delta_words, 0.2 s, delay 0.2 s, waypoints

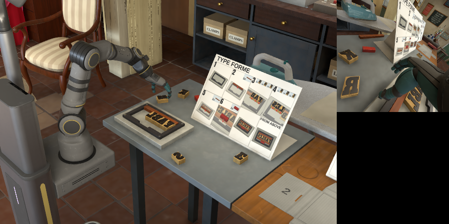R -32 950 1659, 10 97 24, 88 2 -47, 63, tips 13 2 105, 18 77 105, 4 77 105. Base. Camera 1044, 0 53 84, 100 0 0

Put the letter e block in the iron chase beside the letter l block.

R right 91 down 1 near 67 tipnear 9 ccw 14 tipright 5t500500500i500500500m500500500 B500500500
